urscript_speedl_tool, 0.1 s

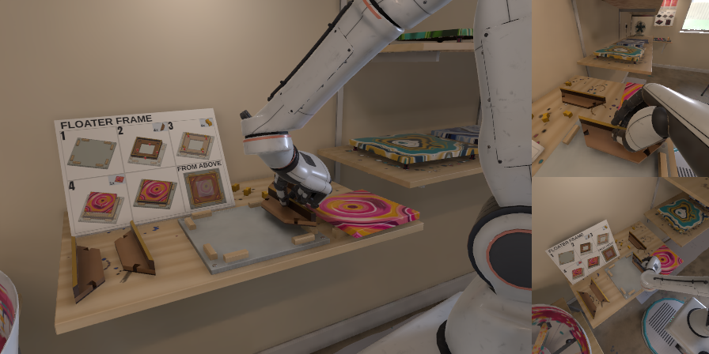R 53 330 865, -22 84 50, 90 -2 44, 3, tips 22 54 176, 34 78 178, 9 78 177, -15 61 80, -31 60 73. Base. Camera 1240, -1 30 95, 100 2 0

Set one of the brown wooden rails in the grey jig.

speedl(in_tool([0.000, -0.008, 0.033, 0.00, 0.00, 0.00]), a=5)
rq_move(255)
set_thumb([0.000, 0.000, 0.000])
set_index([0.000, 0.000, 0.000])
set_middle([0.000, 0.000, 0.000])
set_ring([0.000, 0.000, 0.000])
set_little([0.000, 0.000, 0.000])
set_base([0.000, 0.000, 0.00])
